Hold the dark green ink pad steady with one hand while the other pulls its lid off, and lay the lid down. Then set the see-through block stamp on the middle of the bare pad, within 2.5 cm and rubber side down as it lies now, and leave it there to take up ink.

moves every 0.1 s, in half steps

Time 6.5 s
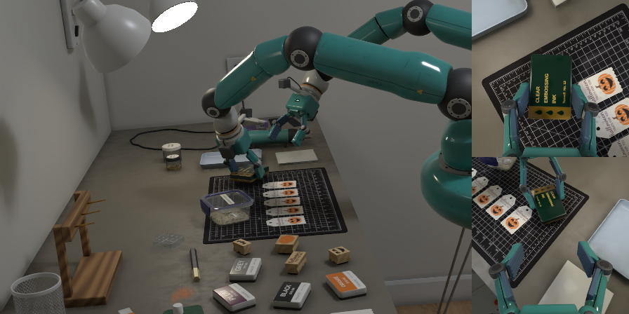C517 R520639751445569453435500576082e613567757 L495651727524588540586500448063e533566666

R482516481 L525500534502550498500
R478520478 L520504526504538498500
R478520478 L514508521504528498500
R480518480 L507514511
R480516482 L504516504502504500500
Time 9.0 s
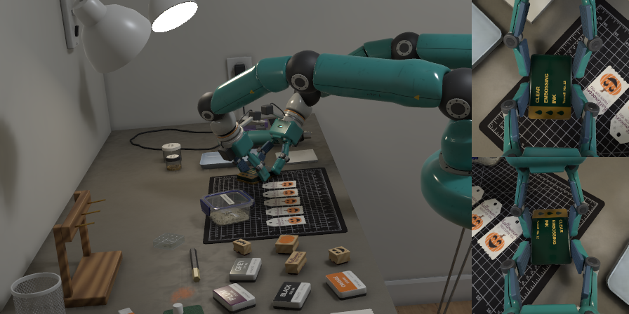C517 R507653741445570454435500576062e603586747 L500655734538587532565500424063e533581676

hold
hold
hold
hold
R502496500
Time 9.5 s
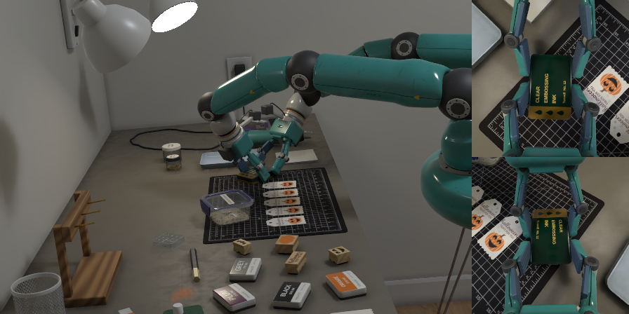C517 R507653741445570454435500576062e603586747 L500655734538587532565500424063e533581676

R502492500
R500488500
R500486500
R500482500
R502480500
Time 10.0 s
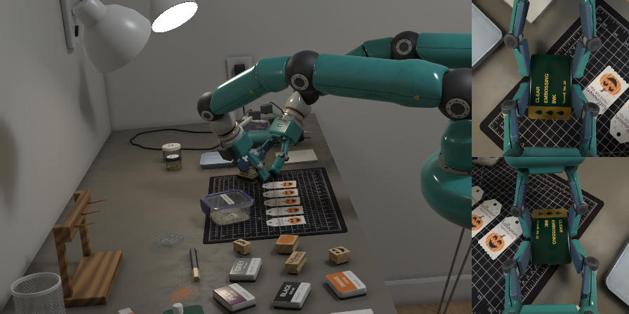C517 R507652741446571454435500576062e603585747 L500655734539586533564500424063e533580676

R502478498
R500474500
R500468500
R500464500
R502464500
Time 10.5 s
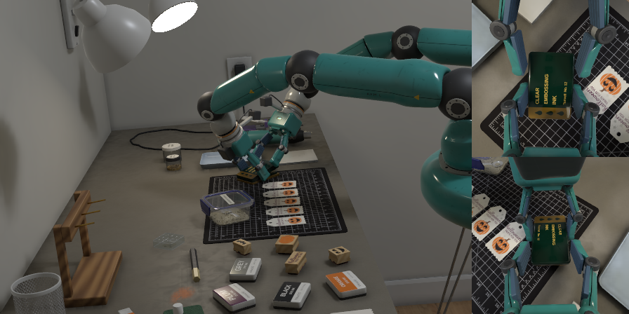C517 R507647741445570454435499576064e604582747 L500655734538587533565500424063e533580676

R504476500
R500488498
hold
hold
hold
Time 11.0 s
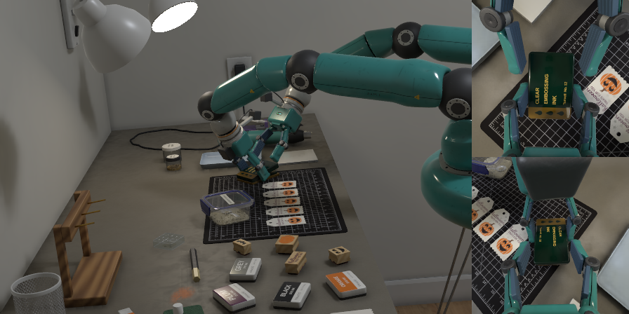C517 R507645740445570454435500576063e604580747 L500655734538587532565500424063e533580676

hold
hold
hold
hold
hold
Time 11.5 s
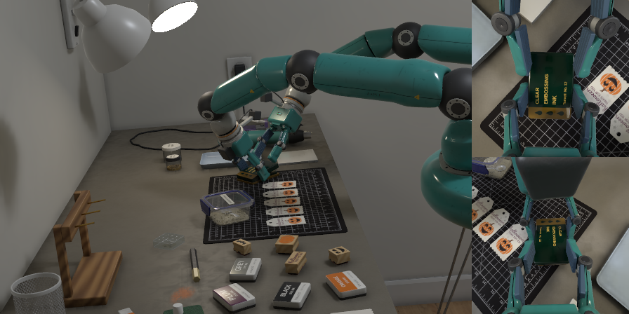C517 R507645740445570454435500576050e604580747 L500655734538587532565500424063e533580676

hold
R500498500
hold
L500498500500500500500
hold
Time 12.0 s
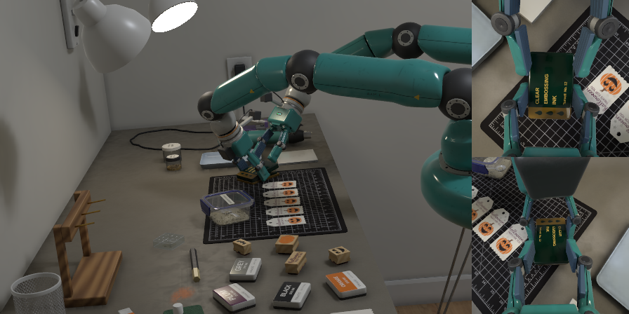C517 R507645741445570454435500576050e604580747 L500655734538587532564500424063e533580676

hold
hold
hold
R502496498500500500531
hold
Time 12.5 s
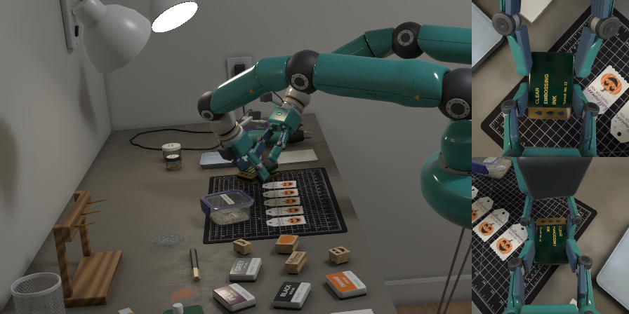C517 R507645740445570454435500576051e604580748 L500655734538587532565500424063e533580676

hold
R500498500
hold
hold
R502502500
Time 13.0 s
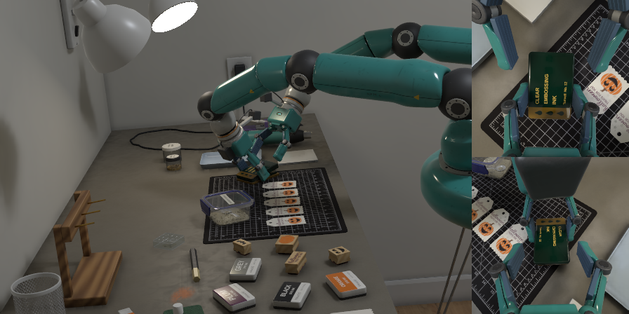C517 R507645741445570453435500576081e604580747 L500655734538587532565500424063e533580676

R502510500 L502502498
R502518500 L502504498
R500520498 L502506498
R500518498
R500512500
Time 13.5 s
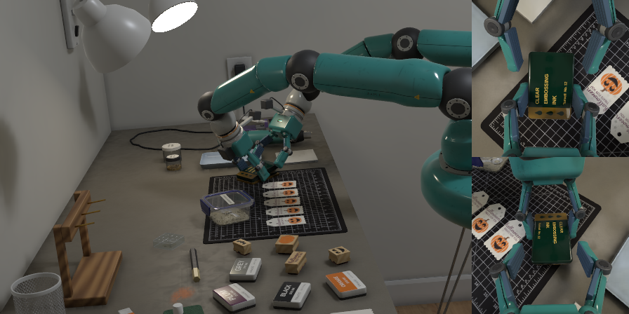C517 R508650740445570454435500576081e604583747 L500655734538587533565501424063e533580676

R500506500
hold
hold
R500498500500500500469
hold
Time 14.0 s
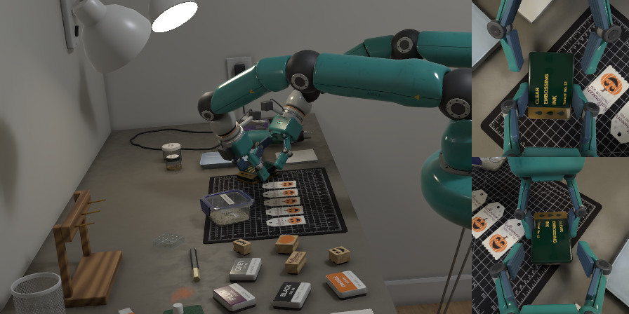C517 R507651741445570453435500576081e603584747 L500655734538587533565501424063e533580676

hold
hold
hold
L500506500
hold
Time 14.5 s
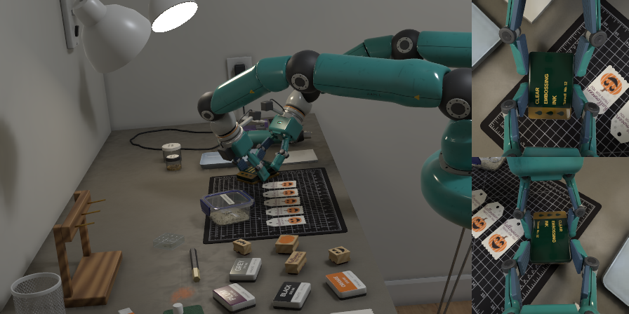C517 R507651741445570454435500576062e603584748 L500655734538587533564501424063e533580676

hold
hold
hold
R500494498
R500490498
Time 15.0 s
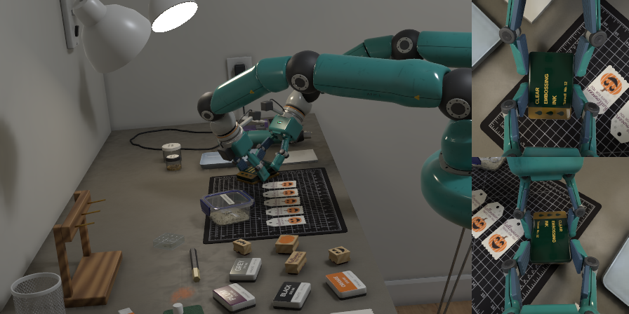C517 R507651741445570454435500576062e603584748 L500655734538587533564500424063e533581676

R500482498
R500476498
R502468498
R502460498
R502470500
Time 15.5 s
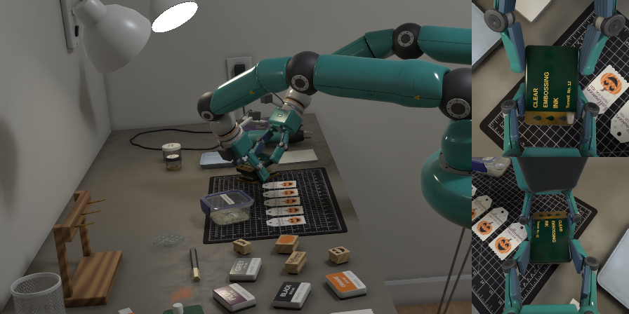C517 R508645741445570454435500576062e604581748 L500655734538587532564500424063e533581676

R500478498
hold
R500494500
hold
hold
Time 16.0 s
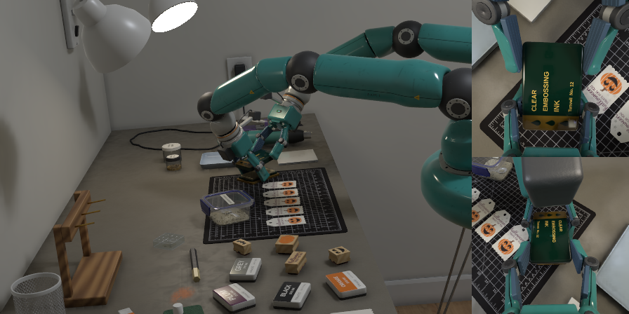C517 R507643741445570454435500576062e604579747 L500655734538587532564500424062e533581676

R513498509
R526496520
R545494536
R560494543500494500500
R573496530500476498500
